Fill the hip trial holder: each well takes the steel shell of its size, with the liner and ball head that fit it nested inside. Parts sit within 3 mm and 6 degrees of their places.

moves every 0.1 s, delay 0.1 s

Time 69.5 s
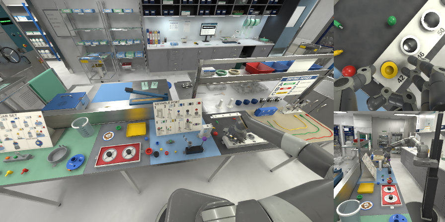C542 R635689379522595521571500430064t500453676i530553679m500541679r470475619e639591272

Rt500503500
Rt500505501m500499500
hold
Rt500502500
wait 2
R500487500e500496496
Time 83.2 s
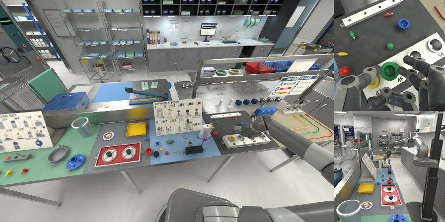C542 R652675382519588543591501459039t500468677i530541678m500531679r470475619e641592257

R505506499500501499500
hold
R499499500
Re501503499
hold
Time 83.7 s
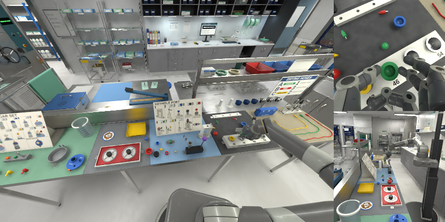C542 R657680382521588543590500457039t500468677i530541678m500531679r470475619e641594257

hold
R500508500
R500515499
R501516499
R500513499
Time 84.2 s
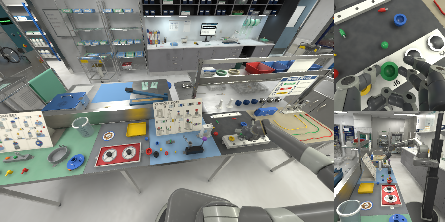C542 R657684382521588543590500457039t500468677i530541678m500531679r470475619e642597257

R499510499
R500507500
R500504500
R500501500
hold
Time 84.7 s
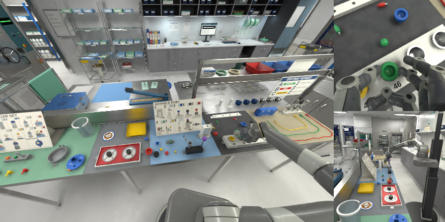C542 R657689382521588543590500457039t500468677i530541678m500531679r470475619e643599257

hold
Rt500480499i500513500m500512500
hold
Rt500479499m500513500
Rt500491499m500509500
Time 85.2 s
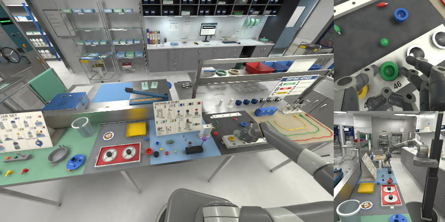C542 R657689382521588543590500457057t500457676i530550678m500537679r470475619e643599257

R500500500500500501500t500501500m500502500
Rt500506500
hold
Rt500504500m500498499
hold
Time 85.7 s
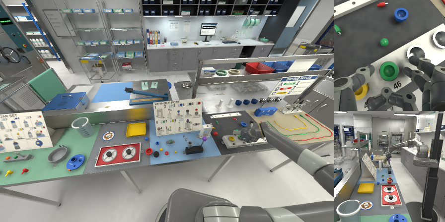C542 R657689382520588543590500457068t500453676i530554678m500544679r470475619e643600257

hold
Rt500501500
hold
R500498500
R500487500
R500474500500499500500e498489494
R500461500500496500500e496482493
R499453500499492499500e495479493
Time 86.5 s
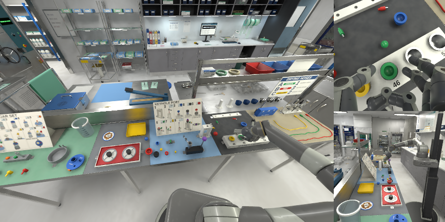C543 R657683382520588543591500458064t500455676i530554678m500542678r470475619e642597256

R495448501498490499500
R489449501498489500500
R476457503499489500500
R464467505499489500500e494485501
R454480506498488500500e496490505
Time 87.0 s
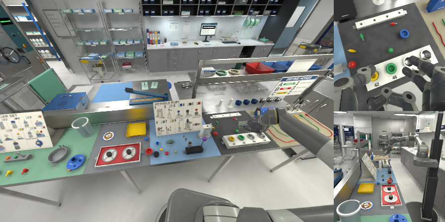C542 R651657382513589544597498475064t500455676i530554678m500542678r470475619e638584254

R449491507498488500500e497493508
R447497508499489500500e497494511
R447499507499489500500e497495513
R447499506499489500500e497496514
R448500505499489500500e497497515
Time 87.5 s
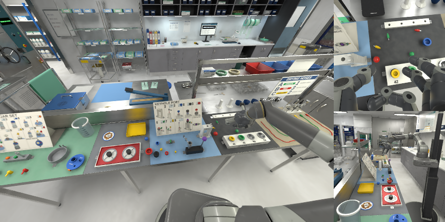C542 R623651386504590544600497496064t500455676i530554678m500542678r470475619e636579258

R447500502499489500500e497497516
R447500500499489500500e497496515
R447500496498489500500e496496514
R448500493498489500500
R449500490499489500500
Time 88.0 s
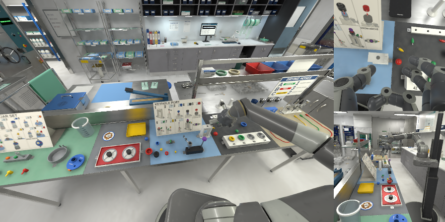C542 R594651386496591542598496517064t500455676i530554678m500542678r470475619e634577267

R449499488499488501500e497498512
R449500486498488501500e497499514
R449500486498489500500e495497516
R449500486499489500500e493497518
R449500486499489500500e492497520
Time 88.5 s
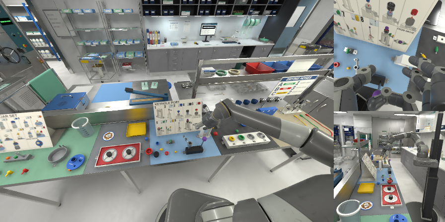C542 R565651380488592538593496538064t500455676i530554678m500542678r470475619e631574275

R449499486499489500500e491497523
R449500486498489500500
R449500486498488500500
R449500486499488500500
R449499486499489501500e484499529
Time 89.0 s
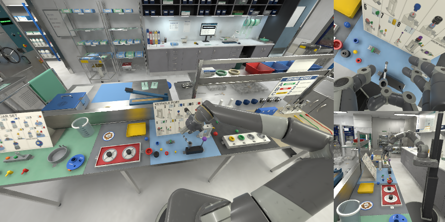C542 R537652372482593532582496557064t500455676i530554678m500542678r470475619e625571288

R449499486499489501500e482501531
R449502486499489500500e478500532
R449505486499489500500e475500534
R450510487498489500500e473503535
R452516489498489500500e471506536
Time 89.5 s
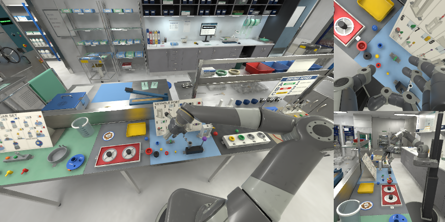C542 R508652364476594526569497573064t500455676i530554678m500542678r470475619e613570305

R455523491499489500500e471510535
R458529493499489500500e471514535
R461534494499489501500
R464537495499489501500
R468536496499490500500
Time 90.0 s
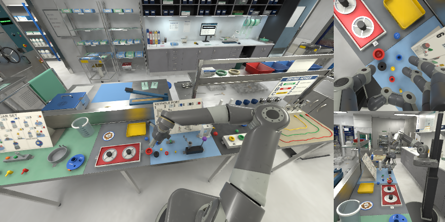C542 R483666359472594518552499586064t500455676i530554678m500542678r470475619e596575325

R472532497500491500500
R477526497500493500500e481519518
R484519497
R492510499500499501500
hold
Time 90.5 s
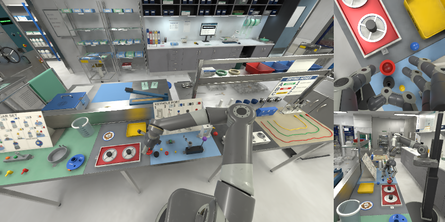C543 R469681357471595512539500592064t500455676i530554678m500542678r470475619e582585337

R501500500
hold
hold
hold
R503509498
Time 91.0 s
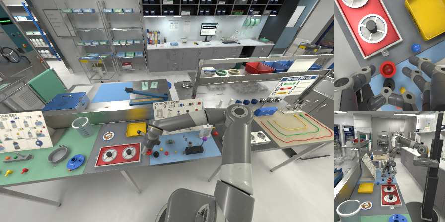C542 R468683357470595512538500592064t500455676i530554678m500542678r470475619e582586337

R504519496
R503523496
R503522498
R502518499
R501513499
